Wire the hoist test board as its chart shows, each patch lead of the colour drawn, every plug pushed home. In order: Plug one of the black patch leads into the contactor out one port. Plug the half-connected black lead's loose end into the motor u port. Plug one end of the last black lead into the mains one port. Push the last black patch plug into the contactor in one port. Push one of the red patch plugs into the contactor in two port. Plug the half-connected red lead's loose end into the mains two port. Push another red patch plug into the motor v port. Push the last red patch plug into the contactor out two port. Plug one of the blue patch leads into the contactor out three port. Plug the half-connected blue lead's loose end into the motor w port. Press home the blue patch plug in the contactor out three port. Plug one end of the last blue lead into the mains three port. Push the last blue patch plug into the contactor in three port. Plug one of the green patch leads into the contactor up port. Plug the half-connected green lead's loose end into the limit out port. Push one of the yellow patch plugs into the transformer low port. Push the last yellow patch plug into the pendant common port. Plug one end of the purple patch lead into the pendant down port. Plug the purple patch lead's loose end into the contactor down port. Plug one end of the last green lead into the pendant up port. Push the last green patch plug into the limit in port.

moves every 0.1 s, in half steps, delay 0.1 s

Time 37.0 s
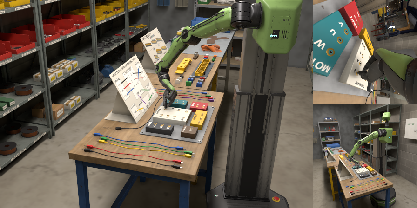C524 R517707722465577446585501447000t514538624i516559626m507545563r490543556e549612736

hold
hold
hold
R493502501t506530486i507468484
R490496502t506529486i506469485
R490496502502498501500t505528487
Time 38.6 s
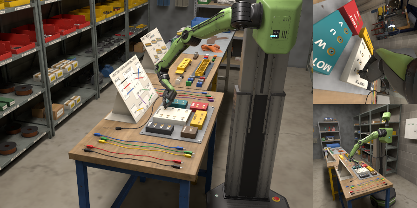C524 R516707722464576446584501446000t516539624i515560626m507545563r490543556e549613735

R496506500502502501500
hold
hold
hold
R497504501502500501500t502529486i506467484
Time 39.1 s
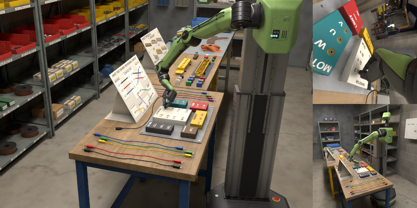C524 R516707722464577446584501446000t516539624i515560626m507545563r490543556e549613735

R499502502502498501500i507466483
R499504502502500501500t503530485
R497508501
R497510501502504501500
R497512501502506501500
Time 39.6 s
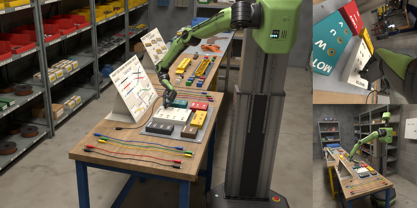C524 R517707722464577447584501446000t516539624i515560626m507545563r490543556e549613735

R497512501
R496512498
hold
hold
hold
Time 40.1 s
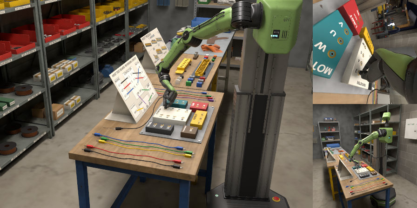C524 R517708722463577447583501444000t514539624i515560626m507545563r490543556e550614735

hold
hold
R498508499500502500500
R498510499500504500500
R498510499
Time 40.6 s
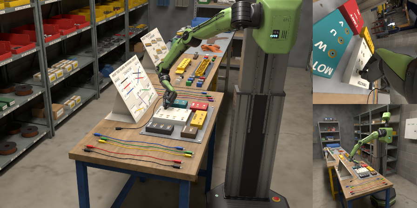C524 R517709722463577447582501443000t513539624i515560626m507545563r490543556e550615735

hold
R496504498502498501500
R496498500500496500500t504523490i505473489
R496498500500496500500t501508497i502490497
Rt499499500i500501500
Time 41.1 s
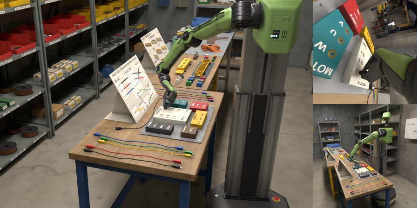C524 R517708722464577447583501444000t514539624i515560626m507545563r490543556e550614735

R498500499t499498500i500502500
Rt499497500i500502500
Rt499496500i499503500
Rt500491500i499506499m500498503r500498504
Rt501492501i499505499m500499507r500497506
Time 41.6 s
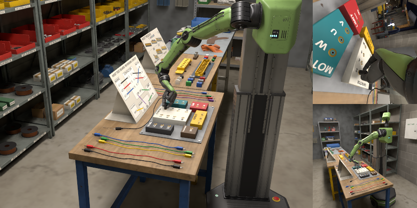C524 R516708722464577447583501445005t513534624i515565626m507545563r490543556e549614735

Ri500501499m500499505r500498508
Rt501498500m500500503
R502498501m500500502r500500504
R504492506498498499500
R507484514497496497500i500499500m500500502
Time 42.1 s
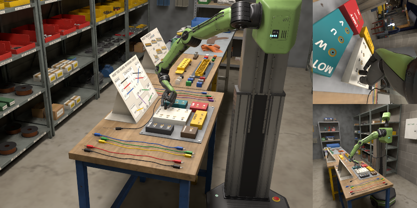C524 R517708722464577447583501445013t514528624i515567625m507543569r490540565e549614735

R513474521497494497500m500500502
R517466527495492496500m500500502
R521458531492492494500m500500502
R525452537490492493500m499500502
R526448540489492495500m499500502r500500501
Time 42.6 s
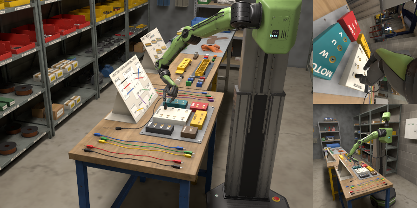C524 R521700729470575441586495450012t514528624i515567625m507543572r490540565e550610738

R526446540488492497500
R526446540486494498500m500501501
R522450534485494500500m500501501
R508460508484494502500
R486474476485492500500
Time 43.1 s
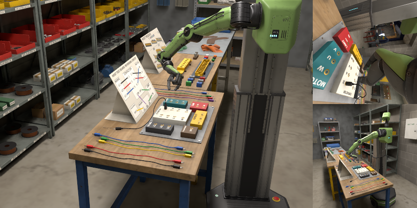C524 R527686739476568431589488457013t514528624i515567625m506543574r490540566e552609741

R465492441488490501500
R449506417491490500500
R443510405494490499500
R446510404496492500500
R448508405497492501500
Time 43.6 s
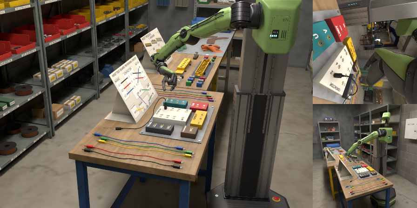C524 R516685720482562424593485466013t514528624i515567625m506543574r490540566e544611731

R448504405499492502500
R447498402501492503500
R448494405505492502500
R449490408509490504500
R451488413513490506500
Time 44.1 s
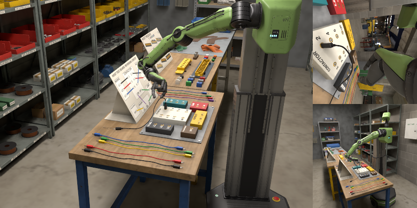C524 R503685695487563423595487473013t514528624i515567625m506543574r490540566e533607720

R453490418513490510500
R455492423511492514500
R453490423506494520500
R451490424498494523500
R454488432494496524500
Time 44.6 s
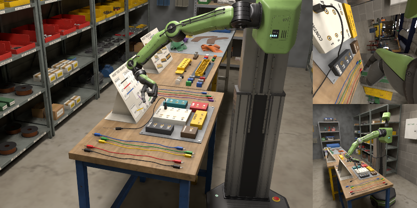C524 R490683673484568428598501479013t514528624i515567625m506543574r490540566e525600709

R459490445493498521500
R469488460493498516500
R481492474493498512500
R490496487497500507500
hold
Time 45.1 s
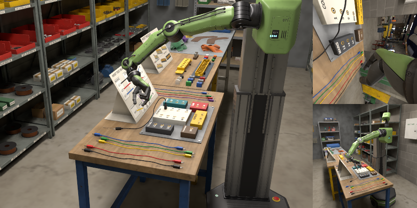C524 R481680662477560424597515482013t514528624i515567625m506543574r490540566e523600705

hold
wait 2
B501500500
B507500500
B519500500
B534500498
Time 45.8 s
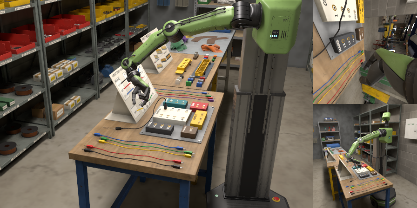C524 R481680660476560424597515482013t514528624i515567625m506543574r490540566e523600701

B546500496
B555499496
B561499497
B564499498
B563500500
